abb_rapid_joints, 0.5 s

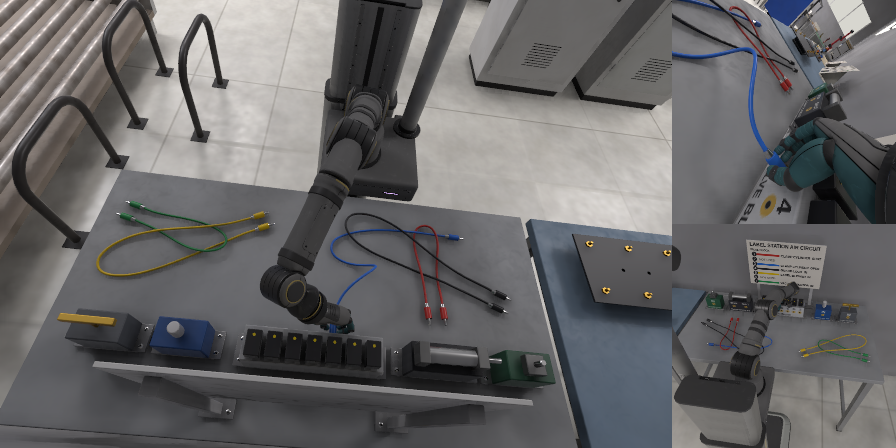R joints 9 60 -14 50 50 81 -123, 602 -34 59, 15 0 -99, -2 100 0, 16, tips 14 27 104, 18 56 106, 5 55 105. Torso joints 538. Base. Camera 805 -96 825, -52 6 -85, -7 99 11
MoveAbsJ [8.8,59.7,-13.5,49.8,50.0,81.0,-122.8], vmax, fine, tool0;
g_MoveTo 16.1;
Set_thumb [14.5,26.8,103.6];
Set_index [18.5,55.8,106.2];
Set_middle [5.0,55.3,105.4];
Set_torso [538.1];
Set_base [0.0,0.0,0.0];

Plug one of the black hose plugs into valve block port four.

MoveAbsJ [1.4,44.4,-14.6,70.2,51.7,69.0,-112.5], vmax, fine, tool0;
g_MoveTo 29.2;
Set_thumb [13.5,19.1,104.1];
Set_index [19.2,61.0,105.7];
Set_middle [5.0,60.6,104.9];
Set_base [0.1,-0.1,0.0];
